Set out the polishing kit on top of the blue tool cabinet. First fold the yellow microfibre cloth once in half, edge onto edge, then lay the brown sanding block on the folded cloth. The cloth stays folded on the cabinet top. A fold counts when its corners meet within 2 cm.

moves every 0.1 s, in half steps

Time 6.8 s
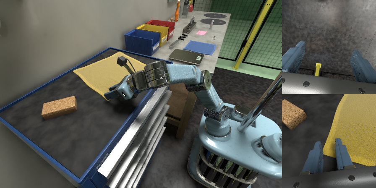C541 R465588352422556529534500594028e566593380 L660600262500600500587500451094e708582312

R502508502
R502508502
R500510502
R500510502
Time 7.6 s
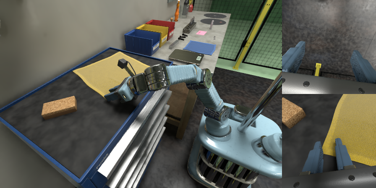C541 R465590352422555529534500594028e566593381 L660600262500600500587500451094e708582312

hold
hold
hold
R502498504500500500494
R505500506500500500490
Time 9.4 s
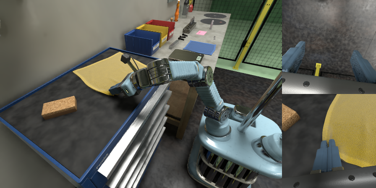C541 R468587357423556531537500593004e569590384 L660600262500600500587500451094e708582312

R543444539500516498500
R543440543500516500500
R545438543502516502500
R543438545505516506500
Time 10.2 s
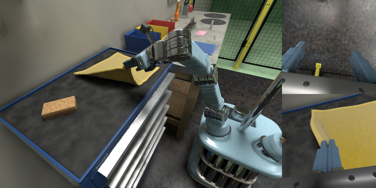C541 R484565373427549548555500583004e574587383 L660600262500600500587500451094e708582312

R548448549507518507500
R552462555502518504500
R555492556498518496500
R553518556493518491500
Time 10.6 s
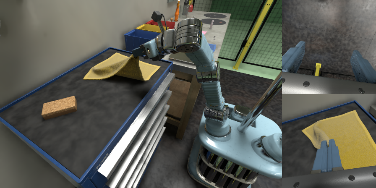C541 R493558382432546557564500577004e578585387 L660600262500600500587500451094e708582312

R548540553489518487500
R543548545486516485500
R539546540486514485500
R532538533489512487500
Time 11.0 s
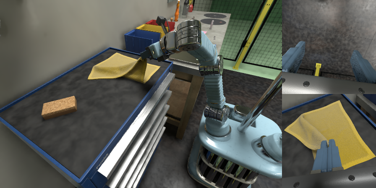C541 R501567391442555560572500570004e584582397 L660600262500600500587500451094e708582311

R520522520
R511508509
hold
hold
R502498502498500500500
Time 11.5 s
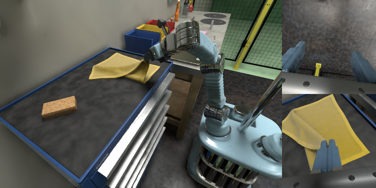C541 R504570394446559560574499567004e586582399 L660600262500600500587500451094e708582311

hold
R502496502
hold
hold
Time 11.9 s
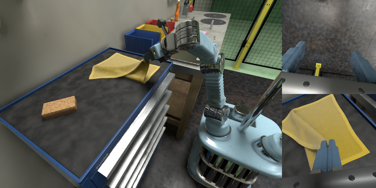C541 R504570394446560559574500568004e586582399 L660600262500600500587500451094e708582311

hold
R513504513498500498500
R525512525494498497500
R536520538491496493500
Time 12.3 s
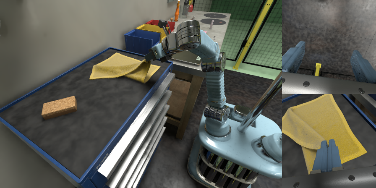C541 R506572396446562558573500568004e589581402 L660600262500600500587500451094e708582311

R543524541489494491500
R543532543489494487500
R539538544486494485500
R531540539486496485500
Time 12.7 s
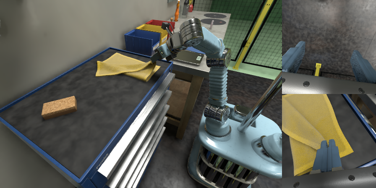C541 R513579404449570551570500571004e598580411 L660600262500600500587500451094e708582311

R524538532487496487500
R514524519
R507508507496498496500
hold
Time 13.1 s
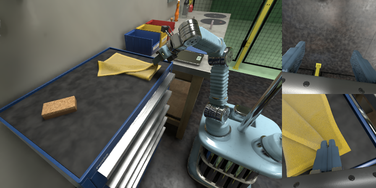C541 R515583407452574546569500572004e602581415 L660600262500600500587500451094e708582311

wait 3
R502496502
R504494504
hold
hold
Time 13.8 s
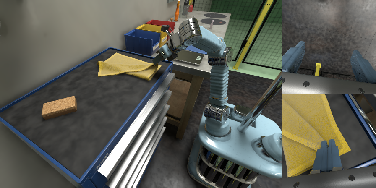C541 R516583408452574546569500572004e602581415 L660600262500600500587500451094e708582311

hold
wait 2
R502496500500500500524
hold
hold
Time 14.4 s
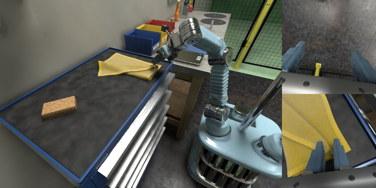C541 R516582407452574546569500572028e602581415 L660600262500600500587500451094e708582311

hold
R502498504
R510500515e516498502
R517504526
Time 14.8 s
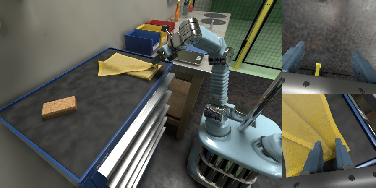C541 R516583409452574546569500572028e603581415 L660600262500600500587500451094e708582311

R522490532
R517472526
R485450512500498500500
R449442492502494502500
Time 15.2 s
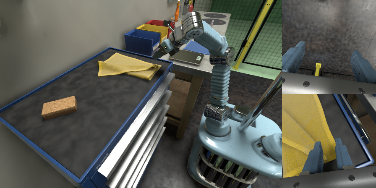C541 R517577413451575546569500573028e605581416 L660600262500600500587500451094e708582311

R410458470502484502500
R391480458502474504500
R380498451503466506500
R378502449505464508500
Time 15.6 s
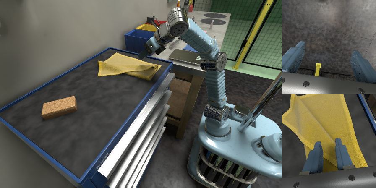C541 R496574405443573538556500583028e589582405 L660600262500600500587500451094e708582311

R379502447508464513500
R379500447510464519500
R386498450509464523500
R394498453509466523500
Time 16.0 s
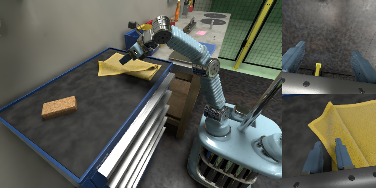C541 R474575395429564527535500593028e578585397 L660600262500600500587500451094e708582312

R409498460506472521500
R426498466504478518500
R453496477501486512500
R479496490501492508500
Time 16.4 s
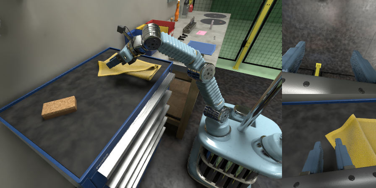C541 R462575390420557519524500597028e572588393 L660600262500600500587500451094e708582312

hold
hold
hold
R481512508500500502500
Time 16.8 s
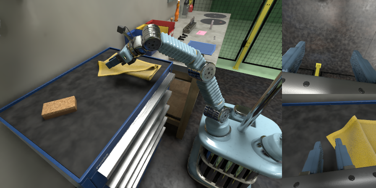C541 R461575390419556519523500597028e573588394 L660600262500600500587500451094e708582312

R460528517500500504500
R440544525503500506500
R436546525503500508500
R440542523
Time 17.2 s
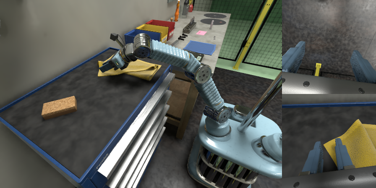C541 R450584394417553519523500597028e569590394 L660600262500600500587500451094e708582311

R450534520501502506500
R471520513
hold
R502496502
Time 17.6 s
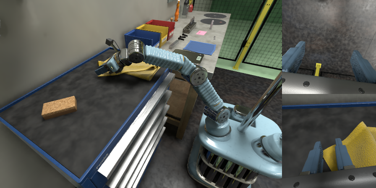C541 R445588396416551520524500597028e565593394 L660600262500600500587500451094e708582312

hold
hold
R502502502
R502514504
R502520504
